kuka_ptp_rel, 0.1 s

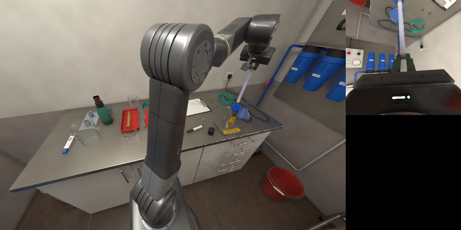R joints 56 22 56 0 55 1, 365 -569 430, 41 -60 -68, 83 55 1, 14. Torso joints 459. Base. Camera -88 -26 610, 74 -21 -64, -28 -96 0

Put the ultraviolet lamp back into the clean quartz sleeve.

PTP_REL {A1 -0.06, A2 -0.18, A3 0.45, A4 -0.05, A5 -0.26, A6 0.07}
GRIP(10.4)
